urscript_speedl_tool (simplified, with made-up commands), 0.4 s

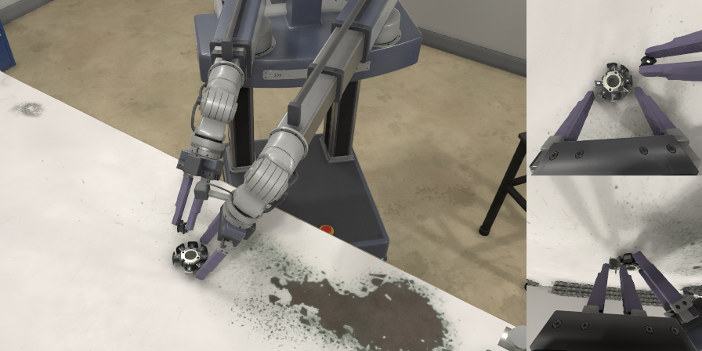R -163 869 780, -30 74 -61, 90 0 -44, 20. L -120 899 718, -51 86 1, 2 0 100, 77. Camera 920, 0 69 72, 100 0 0

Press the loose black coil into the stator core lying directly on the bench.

right: speedl(in_tool([-0.095, 0.034, 0.075, -0.85, -0.07, -0.88]), a=5)
right: rq_move(224)
left: speedl(in_tool([0.000, 0.000, 0.000, 0.00, 0.00, 0.00]), a=5)
left: rq_move(70)
